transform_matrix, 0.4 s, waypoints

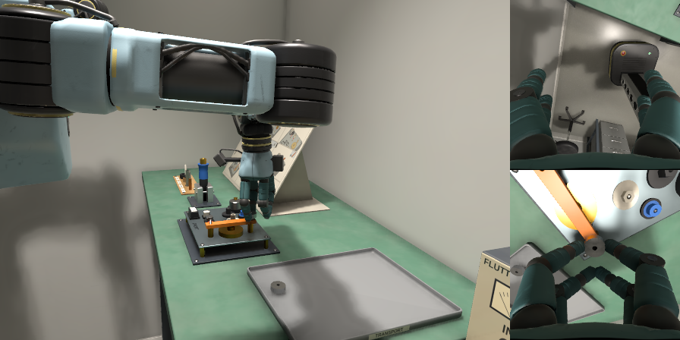R 469 -74 76, 3 -4 -100, 75 66 0, 19, tips 18 -17 131, 19 17 131, -19 6 127, -19 -5 127. L 281 382 273, 0 0 -100, 0 -100 0, 112, tips 19 66 131, 19 -66 131, -19 -66 131, -19 66 131. Base. Camera 11 -693 373, 57 78 -26, 81 -58 2
right matrix: -0.659 0.752 0.031 0.469 0.751 0.659 -0.039 -0.074 -0.050 -0.003 -0.999 0.076; gripper: 0.019; thumb: 0.018 -0.017 0.131; index: 0.019 0.017 0.131; middle: -0.019 0.006 0.127; ring: -0.019 -0.005 0.127
left matrix: 1.000 0.001 -0.002 0.281 0.001 -1.000 -0.001 0.382 -0.002 0.001 -1.000 0.273; gripper: 0.112; thumb: 0.019 0.066 0.131; index: 0.019 -0.066 0.131; middle: -0.019 -0.066 0.131; ring: -0.019 0.066 0.131
base: 0.000 0.000 0.000

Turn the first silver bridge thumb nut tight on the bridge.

right matrix: 0.260 0.965 -0.016 0.452 0.964 -0.261 -0.049 -0.078 -0.052 -0.002 -0.999 0.075; gripper: 0.005; thumb: 0.018 -0.002 0.125; index: 0.019 -0.005 0.121; middle: -0.019 -0.004 0.122; ring: -0.019 0.004 0.122
left matrix: 1.000 0.002 -0.001 0.281 0.002 -1.000 0.000 0.382 -0.001 0.000 -1.000 0.273
